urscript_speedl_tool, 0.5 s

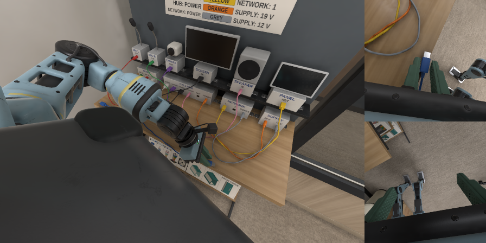R 417 205 -46, 0 100 0, 71 0 -70, 110. L 89 484 230, 55 82 -17, -29 0 -96, 19. Base. Head 44 50. Camera 512, 0 77 64, 100 0 0

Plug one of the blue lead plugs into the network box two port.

speedl(in_tool([0.000, 0.000, 0.000, 0.00, 0.00, 0.00]), a=5) # right
rq_move(0) # right
speedl(in_tool([-0.010, 0.000, 0.014, -0.01, 0.00, 0.00]), a=5) # left
rq_move(211) # left
set_base([0.000, 0.000, 0.000])
set_head([0.00, 0.00])
